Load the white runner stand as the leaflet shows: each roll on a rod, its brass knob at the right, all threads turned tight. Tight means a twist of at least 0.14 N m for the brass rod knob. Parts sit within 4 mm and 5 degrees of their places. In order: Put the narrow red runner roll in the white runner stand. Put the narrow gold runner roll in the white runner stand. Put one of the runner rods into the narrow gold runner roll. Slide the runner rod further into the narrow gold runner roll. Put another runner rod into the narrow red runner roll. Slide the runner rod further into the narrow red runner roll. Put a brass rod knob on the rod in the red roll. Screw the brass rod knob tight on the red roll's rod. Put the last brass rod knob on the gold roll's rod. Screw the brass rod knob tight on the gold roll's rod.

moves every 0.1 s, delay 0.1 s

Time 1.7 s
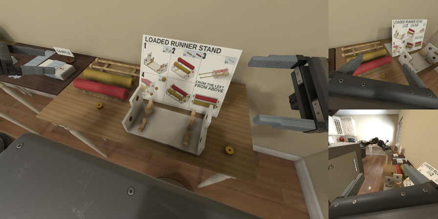C554 R535541293402507518516475596110e642579251 L398564347564550558565505424110e341545244

hold
B500500498
B499500493
B497500485
B496500477
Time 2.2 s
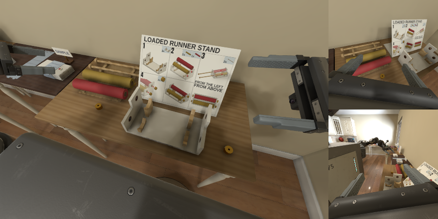C554 R535541293402507518516475596110e642579252 L398564347564550558565505424110e341545244

L501499500 B495500470
R501500499 B494500463
B493500456
B493500450
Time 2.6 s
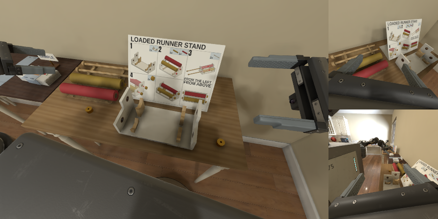C554 R536541293402507518516475596110e642579254 L398564347564550558565505424110e341545242

L501500499 B492500445
L501500500 B490501440
B489501434
B489501430
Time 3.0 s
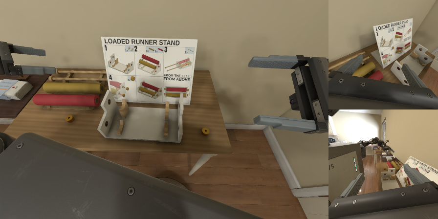C554 R536541293402507518516475596110e641579255 L398564347564550558565505424110e341545241

B488501426
R501500500 L501500500 B487501423
L501500500 B487501420
B487501419
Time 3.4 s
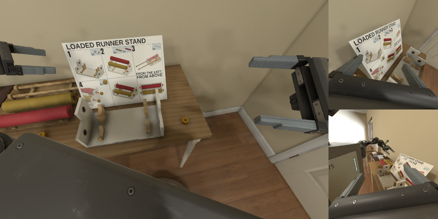C554 R536541292402507518516475596110e641579256 L398564347564550558565505424110e340545241

B487501419
B487501416
B487501417
B487501419
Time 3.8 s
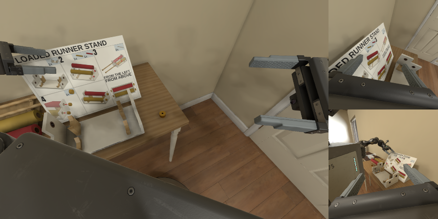C554 R536541292402507518516475596110e641579256 L398564347564550558565505424110e340545241

B487501419
B487501421
B488501425
B489501428
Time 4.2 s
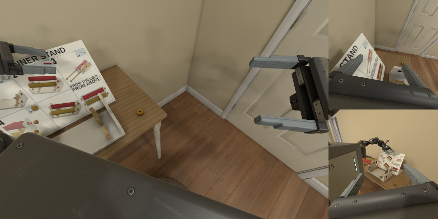C554 R536541292402507518516475596110e642579251 L398564347564550558565505424110e341545245

B489501432
B490501436
L499500499 B491501442
B491501448
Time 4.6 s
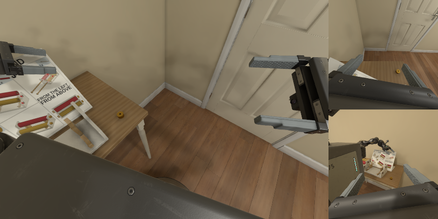C554 R536541293402507518516475596110e642579255 L398564347564550558565505424110e340545242

R499500501 L499500500 B492501453
B494501460
B495501467
B496501474
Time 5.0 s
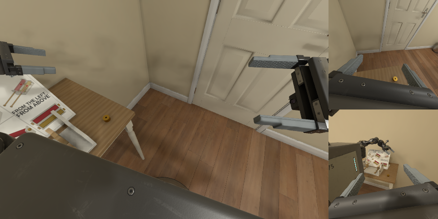C554 R536541293402507518516475596110e642579254 L398564347564550558565505424110e341545243

L499500499 B497501481
B498501488
R499500500 B498501495
B493501499
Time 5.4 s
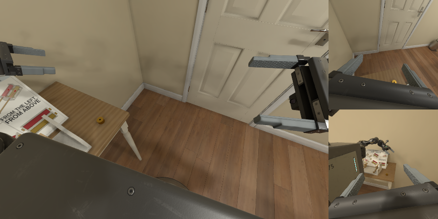C554 R536541293402507518516475596110e642579252 L398564347564550558565505424110e341545244

B483500500
B470500502
R499498495 B458500504
B449500504
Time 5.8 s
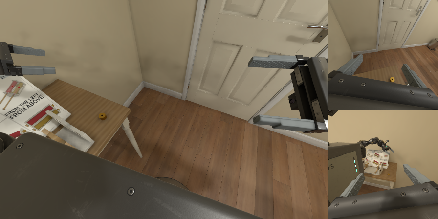C555 R535542293402507518516475596110e642579253 L398564347564550558565505424110e341544246

B442500503
B438500503
B437500502
B440500502
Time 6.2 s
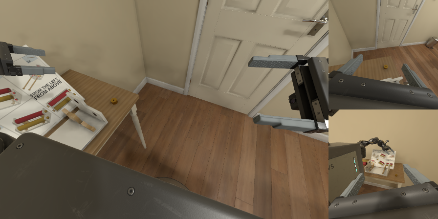C554 R535541293402507518516475596110e643579255 L398564347564550558565505424110e342545248

B444500502
B451499502
B461499502
B473499500
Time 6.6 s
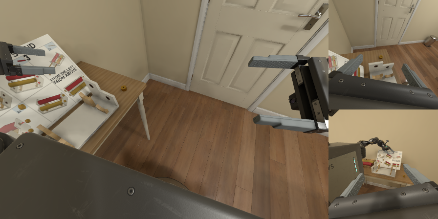C554 R536541293402507518516475595110e643579254 L398564347564550559565505424110e342545247

L501501503 B485500499
B495500501
B501500506
B502500513
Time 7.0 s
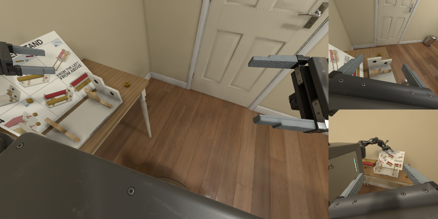C554 R535541293402507518516475596110e642579251 L398564347564550559565505424110e341545245

B502500522
B502500531
L498500499 B503500538
R499500501 B503500545
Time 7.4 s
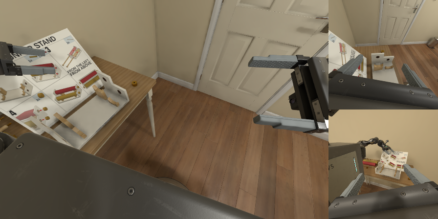C554 R535541293402507518516475596110e643579249 L398564347564550558565505424110e341545247

L500500500 B504500552
B504500558
L499500499 B504500563
B504500569
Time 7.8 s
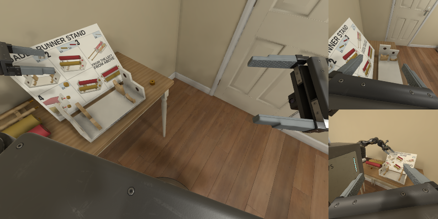C554 R535541293402507518516475596110e643579248 L397564347564550558565505424110e342545247

B505500573
B505500576
L500500500 B505500578
B505500581
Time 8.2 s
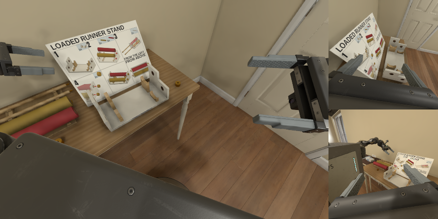C554 R535541293402507518516475596110e643579247 L397564347564550558565505424110e342545248

B506500583
B506500583
L500500500 B505500583
R500500500 B505500581
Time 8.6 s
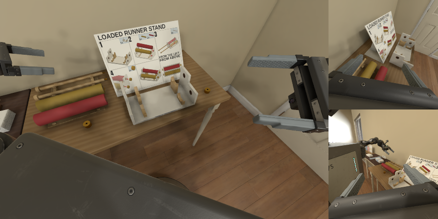C554 R535541293402507518516475596110e643579247 L397564347564550558565505424110e342545248

B505500579
B505500576
B505500571
B505500568
